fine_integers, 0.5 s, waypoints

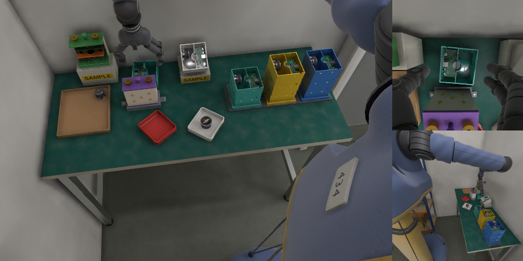R 728 -630 117, 5 -15 -99, -94 -34 1, 112, tips 0 -68 177, 15 66 178, -15 66 178. Base. Camera 286 126 980, 15 -50 -85, -96 -27 -1
72844,-63039,11707,24948,-17427,1888,11198,0,-6821,17680,1517,6635,17789,-1517,6620,17801,0,0,0

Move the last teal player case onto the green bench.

72654,-63200,4548,24574,-17929,2014,11230,0,-6800,17684,1517,6718,17785,-1517,6657,17797,6,1,4
